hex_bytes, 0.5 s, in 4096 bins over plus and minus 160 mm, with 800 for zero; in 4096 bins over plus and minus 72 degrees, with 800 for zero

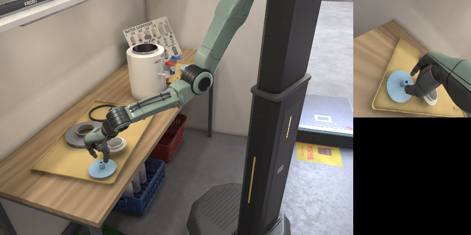R -339 808 952, 0 100 10, -87 -5 50, 20, tips 19 29 149, 20 83 150, 8 53 90, -13 48 80. Base. Camera 1683, -2 55 83, 100 4 0

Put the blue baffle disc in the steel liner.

7FE7E88E27FB7F280ED2A800800800800800800800800800800800800800800800
